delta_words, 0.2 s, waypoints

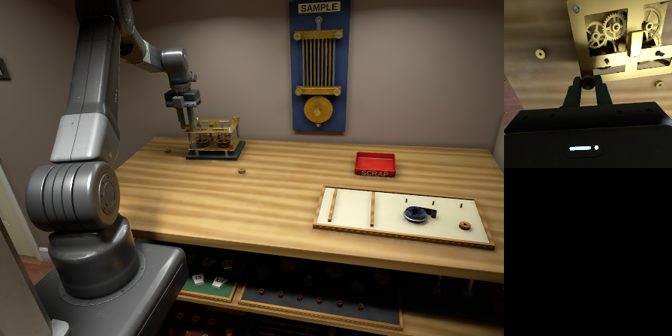R -262 465 1213, 1 100 0, 97 -1 -26, 22. Base. Camera 592, -4 47 88, 100 8 0

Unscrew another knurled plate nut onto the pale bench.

R left 1 up 9 near 1 tipaway 0 close 22 B500500500
